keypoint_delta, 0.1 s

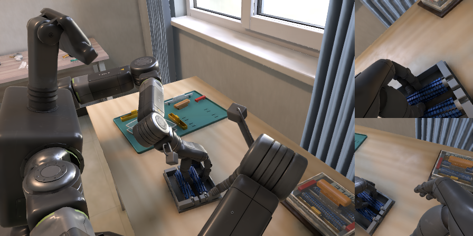R 84 435 413, -51 78 36, 80 28 52, 96, tips 15 -12 123, 21 106 124, 4 106 125, -13 107 122, -28 104 102. L 4 574 582, 1 100 -2, -94 0 -34, 21, tips 16 -28 124, 25 -64 126, 7 -64 125, -10 -43 56, -22 -42 51. Base. Camera 600, -5 53 85, 100 9 0

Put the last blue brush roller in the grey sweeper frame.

R500500500 L500494499495500499504500502t500502500i500499500m500497500r500500500l500500500 B500500500
